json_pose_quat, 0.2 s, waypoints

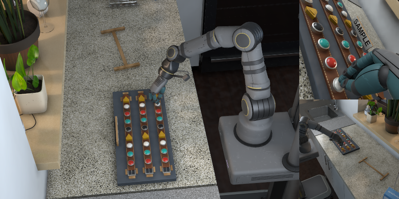R 420 -171 50, 0 0 -100, 85 53 0, 0, tips 13 40 103, 19 43 105, 5 41 104. Base. Camera 512 1194 1481, -3 -69 -72, -100 7 -3
{"arm": {"position": [0.420, -0.171, 0.050], "rotation": [0.001, 0.486, 0.874, 0.000], "gripper": 0.000, "thumb": [0.013, 0.040, 0.103], "index": [0.019, 0.043, 0.105], "middle": [0.005, 0.041, 0.104]}, "base": [0.000, 0.000, 0.000]}

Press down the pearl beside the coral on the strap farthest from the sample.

{"arm": {"position": [0.419, -0.171, 0.042], "rotation": [0.000, 0.486, 0.874, 0.000], "thumb": [0.014, 0.046, 0.100], "index": [0.019, 0.038, 0.103], "middle": [0.005, 0.037, 0.102]}, "base": [0.000, 0.001, 0.000]}
